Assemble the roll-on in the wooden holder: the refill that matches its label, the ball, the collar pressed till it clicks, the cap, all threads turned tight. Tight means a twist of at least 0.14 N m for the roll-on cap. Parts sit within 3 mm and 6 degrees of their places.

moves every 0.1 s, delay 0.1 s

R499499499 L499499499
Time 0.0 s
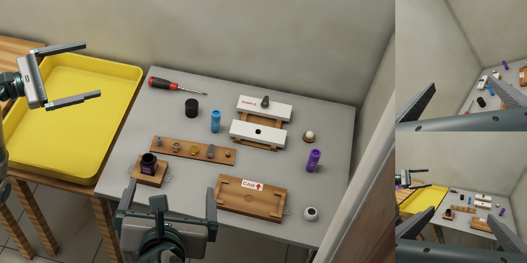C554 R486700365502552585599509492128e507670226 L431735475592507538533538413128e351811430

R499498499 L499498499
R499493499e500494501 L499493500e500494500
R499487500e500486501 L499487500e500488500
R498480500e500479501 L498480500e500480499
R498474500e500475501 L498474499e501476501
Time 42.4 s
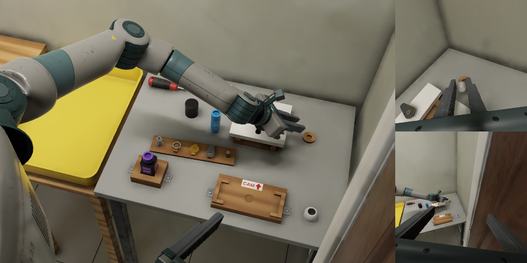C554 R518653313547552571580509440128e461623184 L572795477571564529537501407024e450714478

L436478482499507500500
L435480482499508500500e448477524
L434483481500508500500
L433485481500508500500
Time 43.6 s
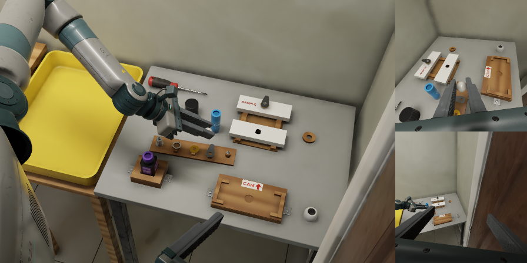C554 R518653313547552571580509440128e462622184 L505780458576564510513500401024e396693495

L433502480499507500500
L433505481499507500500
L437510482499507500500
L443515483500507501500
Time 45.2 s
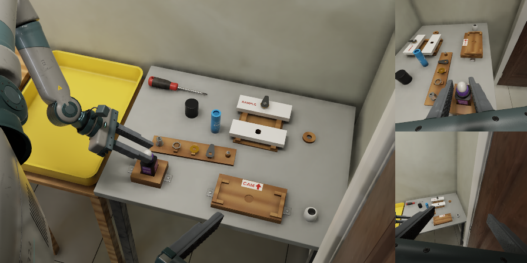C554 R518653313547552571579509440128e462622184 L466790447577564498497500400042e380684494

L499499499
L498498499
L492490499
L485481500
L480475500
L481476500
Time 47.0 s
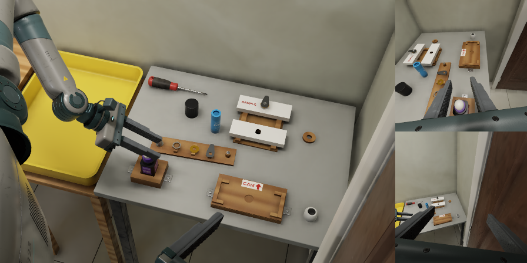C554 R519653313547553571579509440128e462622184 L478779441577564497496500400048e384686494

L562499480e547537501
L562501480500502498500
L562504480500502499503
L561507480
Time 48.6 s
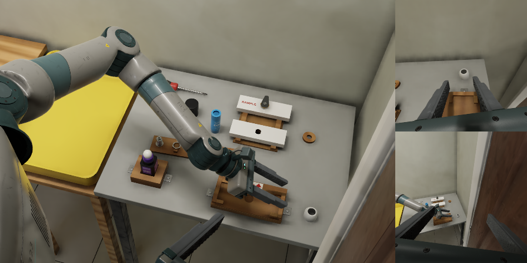C554 R519653313547552571579509440128e462622184 L562798416580559490488499401058e451724472

L530519491500501499503
L516511496
hold
hold
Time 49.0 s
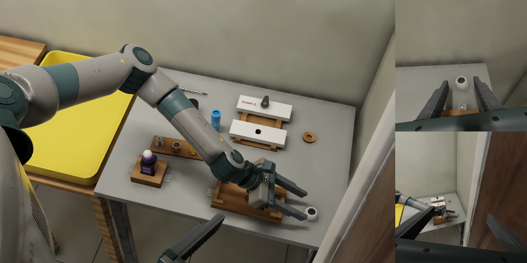C554 R519653313547552571579509440128e462622184 L572805413581558489487499401061e457728466

hold
hold
L499499500
hold
hold
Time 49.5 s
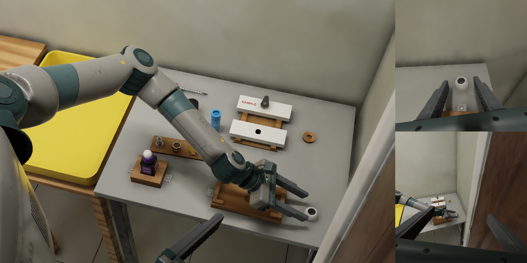C554 R519653313547552571579509440128e462622184 L572805413581558489487499401061e457728466

hold
L504505500501500499500
L510512499
L515518498
L517519498
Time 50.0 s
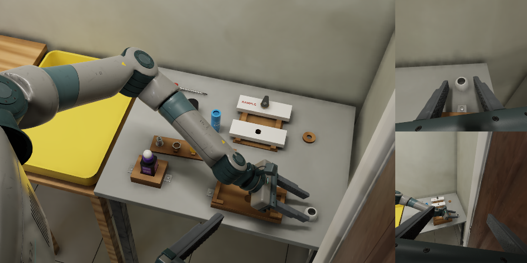C554 R518653313547552571579509440128e462622184 L574807413581558489486500401061e459730463

L514516498
L510512498
L505506499
hold
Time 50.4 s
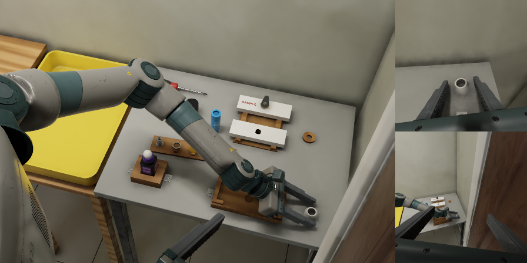C554 R519653313547552571579509440128e462622184 L579813412581558489486500401061e461733459

hold
L499499501500499500460
L499500501500499500460
L499499500500500500460
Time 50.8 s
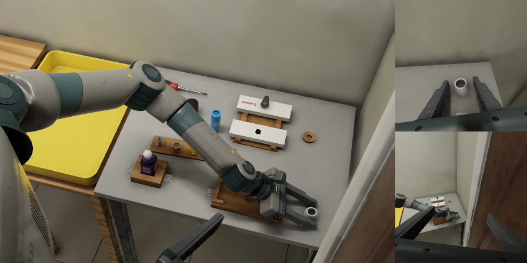C554 R519653313547552571579509440128e462622184 L580813412581558490487500401035e462734458

L499499500500500500490
L499499500500500500490
L499499501500500500490
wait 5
L495488501
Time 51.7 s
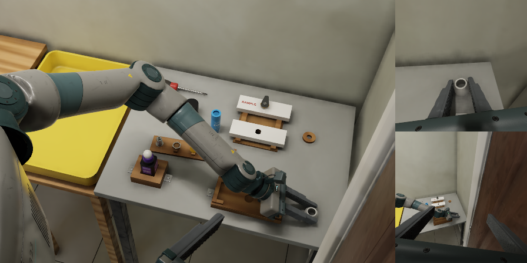C554 R519653313547552571579509440128e462622184 L580813412581558490487500401035e462733459

L489475503500499500500
L476462507
L463458511500499500500
L451459515500499500500
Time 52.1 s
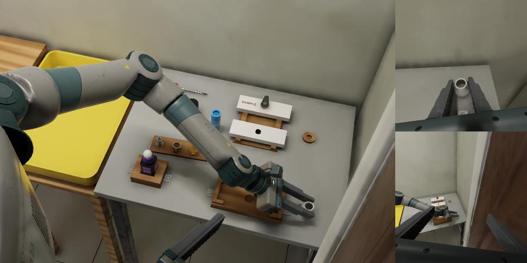C554 R519653313547552571580509440128e462622184 L575805413581558491488501401035e460730463

L444463517
L440468518500499500500
L438472518499498500500
L437475519
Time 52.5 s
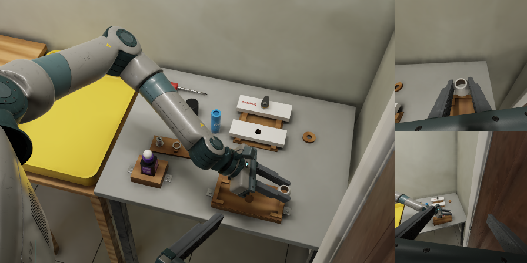C554 R518653313547552571580509440128e462622184 L556793419581558492490501401035e446721476

L436478519
L435481520500499499500
L435482519500499499500
L435483519500498500500
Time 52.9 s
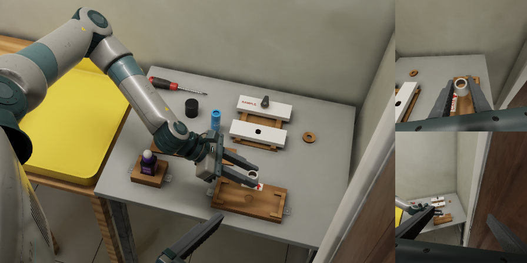C554 R518653313547552571580509440128e462622184 L532785426581558493492500400035e423713488

L435484519500498500500
L435486520
L435488520500499500500
L434490520500499500500
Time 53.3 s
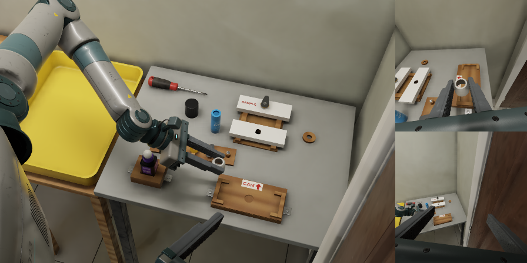C554 R518653313547552571580509440128e462622184 L509780433582558495494500400035e403704493

L434491519500498500500
L433493520
L434495520
L434498519500499500500
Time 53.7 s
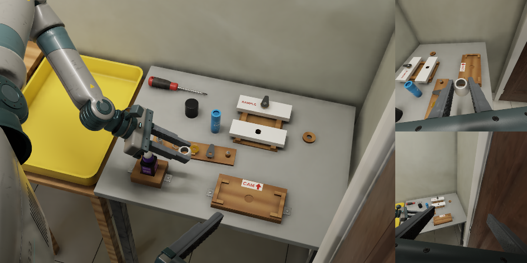C554 R518653313547552571580509440128e462622184 L489778439582558497496500400035e390694494

L437502518500498500500
L448506515
L462510511
L479508506
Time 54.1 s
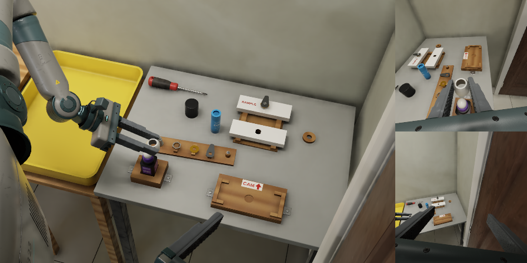C554 R518653313547552571580509440128e462622184 L469779445582558498497500400035e379680494

hold
L497501500
hold
hold
L501502500500500503500
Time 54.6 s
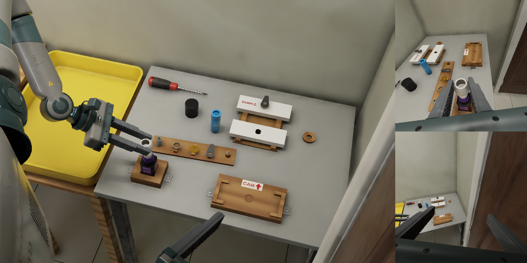C554 R519653313547553571579509440128e462622184 L466781446582558498497500400035e378679493

L502506501501500507500
L503511501501500513500
L503514500501500517500
L502515499500500519500
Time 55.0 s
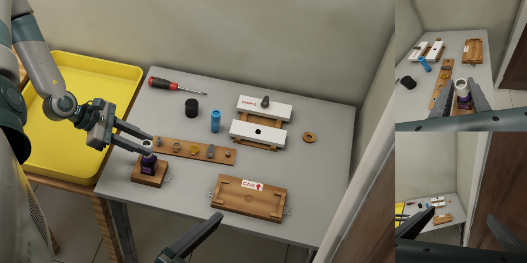C554 R518653313547552571579509440128e462622184 L466783447576565499498501400035e378679494

L502514498500500518500
L501512498500500515500
L500509498500500512500
L499507499
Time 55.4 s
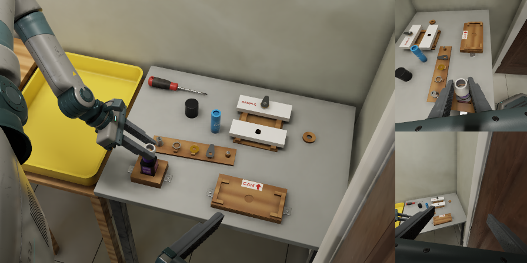C554 R519653313547553571579509440128e462622184 L468788447563578499497500400035e380681494

L498505499
L497502499
L496500500500500498500
L496500500500500493500
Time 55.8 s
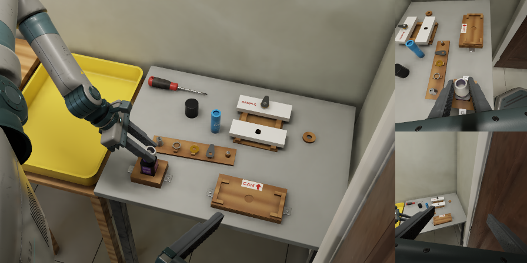C554 R518653313547553571579509440128e462622184 L467790446558582499497500400035e381682494

L495500501500500487500
L495500500500500484500
L496499499500500482500
L497500499499500483500
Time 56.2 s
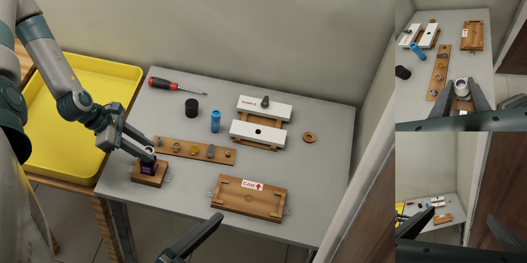C554 R518653313547552571580509440128e462622184 L466790447567574499498501400035e380682494

L499501498499500485500
L500501499499500488500
L500501498500500491500
hold
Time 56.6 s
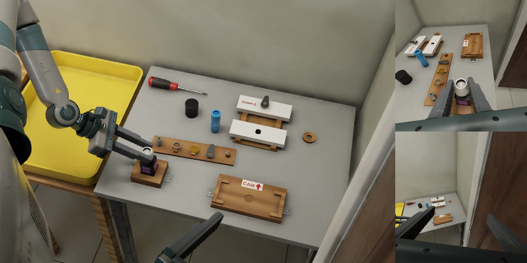C554 R518653313547552571579509440128e462622184 L466791447580560498498500400035e381687494

hold
hold
hold
L500505500500500501500
L500510500
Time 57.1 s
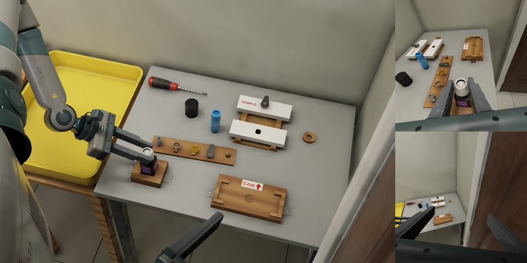C554 R518653313547552571579509440128e462622184 L466791446582557499498501400035e381688494

L499515499500500502500
L499516499500500503500
L499516499
hold
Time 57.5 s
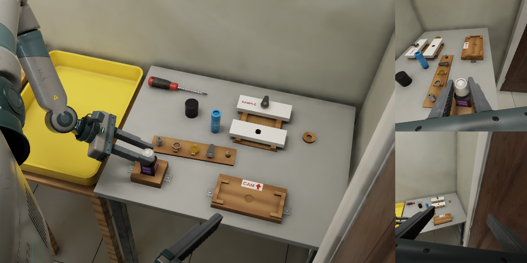C554 R518653313547552571580509440128e462622184 L466792446582557499498501400035e381689493

L498511500499500502500
L498505500
L498500500499500502500
L498495499500500501500
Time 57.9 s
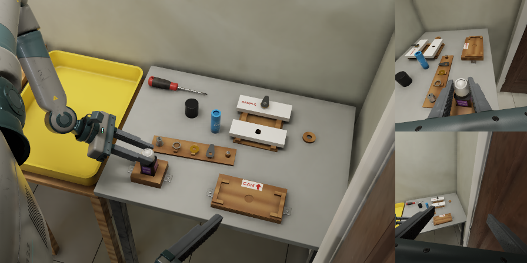C554 R518653313547552571579509440128e462622184 L466792447582557499498501400035e381689493

L498494499
hold
hold
hold
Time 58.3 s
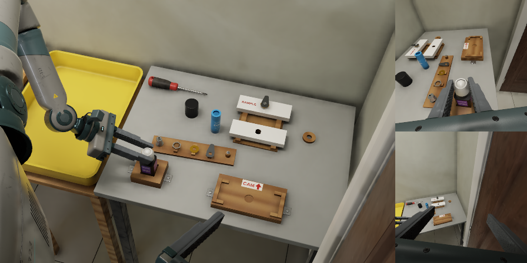C554 R518653313547552571579509440128e462622184 L466791446582557499498501400035e381688494

hold
L499502500
L499504500500500500517
hold
hold
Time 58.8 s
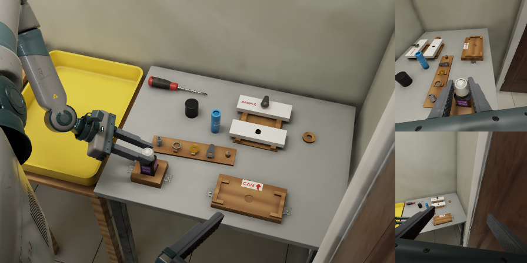C554 R519653313547552571579509440128e462622184 L466792446582557499498501400040e381689493

hold
L498498499
L492490499
L484481500
L479476500
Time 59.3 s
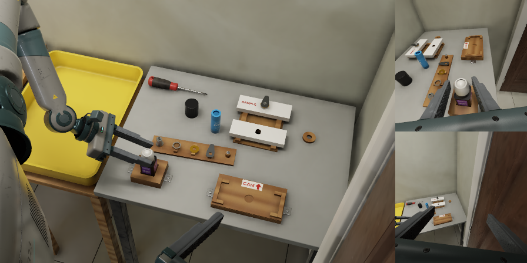C554 R518653313547552571579509440128e462622184 L465792446582558499498500400052e381688493

L479476500
L485484499
hold
hold
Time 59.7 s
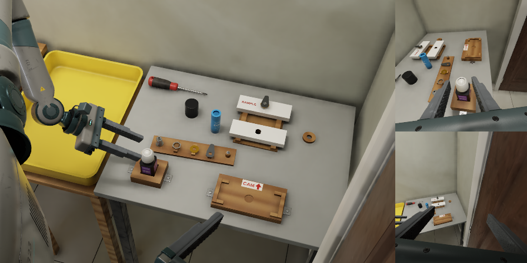C554 R518653313547552571579509440128e462622184 L458784447582558499498501400052e377679493

hold
hold
L501495504497499502500
L504491508494497504500
